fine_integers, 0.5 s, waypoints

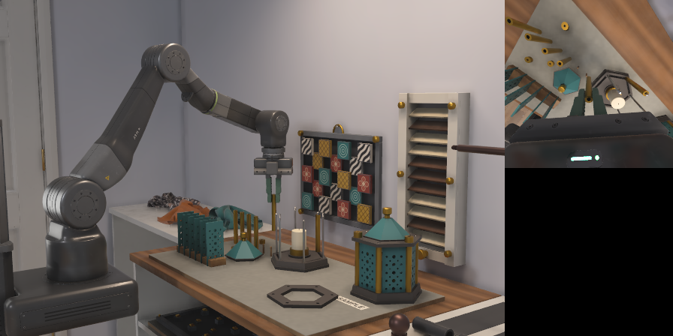R 659 23 1007, 0 0 -100, 75 -66 0, 13. Base. Camera -364 -1486 1325, 53 84 -12, 85 -53 -1
65911,2295,100694,28605,12978,-23,1316,0,0,0

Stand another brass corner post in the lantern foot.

70664,-15017,110020,28600,12965,-50,715,-14,2,1
